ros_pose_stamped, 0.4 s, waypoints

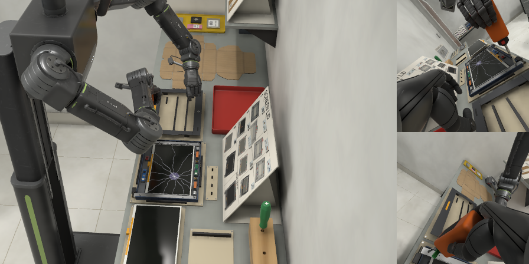R 260 214 186, -2 1 -100, 21 98 0, 35, tips 16 14 104, 15 63 105, 2 61 105, -11 59 102, -23 57 92. L 404 348 121, 0 -26 -96, -18 95 -26, 18, tips 14 -18 91, 14 -60 91, 5 -37 62, -8 -34 56, -18 -33 50. Base. Camera 510 -1317 1340, -3 77 -64, 100 5 2
right_pose: {position: {x: 0.2601, y: 0.2140, z: 0.1865}, orientation: {x: -0.105, y: -0.994, z: -0.002, w: 0.010}}
right_gripper: {position: 0.0351}
right_thumb: {thumb_x: 0.0159, thumb_y: 0.0141, thumb_z: 0.1042}
right_index: {index_x: 0.0152, index_y: 0.0625, index_z: 0.1054}
right_middle: {middle_x: 0.0023, middle_y: 0.0611, middle_z: 0.1048}
right_ring: {ring_x: -0.0109, ring_y: 0.0590, ring_z: 0.1018}
right_little: {little_x: -0.0231, little_y: 0.0569, little_z: 0.0919}
left_pose: {position: {x: 0.4040, y: 0.3477, z: 0.1209}, orientation: {x: 0.091, y: -0.987, z: 0.132, w: 0.010}}
left_gripper: {position: 0.0181}
left_thumb: {thumb_x: 0.0137, thumb_y: -0.0179, thumb_z: 0.0905}
left_index: {index_x: 0.0139, index_y: -0.0605, index_z: 0.0911}
left_middle: {middle_x: 0.0050, middle_y: -0.0367, middle_z: 0.0625}
left_ring: {ring_x: -0.0083, ring_y: -0.0339, ring_z: 0.0555}
left_little: {little_x: -0.0180, little_y: -0.0331, little_z: 0.0499}
base: {forward: 0.0000, left: 0.0000, turn_left: 0.000}

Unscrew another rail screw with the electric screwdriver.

right_pose: {position: {x: 0.2601, y: 0.2132, z: 0.1785}, orientation: {x: -0.105, y: -0.994, z: -0.002, w: 0.009}}
right_gripper: {position: 0.0202}
right_thumb: {thumb_x: 0.0177, thumb_y: 0.0580, thumb_z: 0.0842}
right_index: {index_x: 0.0166, index_y: 0.0362, index_z: 0.0965}
right_middle: {middle_x: 0.0040, middle_y: 0.0477, middle_z: 0.1001}
right_ring: {ring_x: -0.0100, ring_y: 0.0546, ring_z: 0.1008}
right_little: {little_x: -0.0230, little_y: 0.0573, little_z: 0.0918}
left_pose: {position: {x: 0.4039, y: 0.3475, z: 0.1208}, orientation: {x: 0.091, y: -0.987, z: 0.132, w: 0.010}}
left_gripper: {position: 0.0183}
left_thumb: {thumb_x: 0.0137, thumb_y: -0.0178, thumb_z: 0.0906}
left_index: {index_x: 0.0138, index_y: -0.0606, index_z: 0.0911}
left_middle: {middle_x: 0.0049, middle_y: -0.0367, middle_z: 0.0626}
left_ring: {ring_x: -0.0084, ring_y: -0.0342, ring_z: 0.0559}
left_little: {little_x: -0.0185, little_y: -0.0330, little_z: 0.0500}
base: {forward: 0.0000, left: 0.0002, turn_left: 0.000}
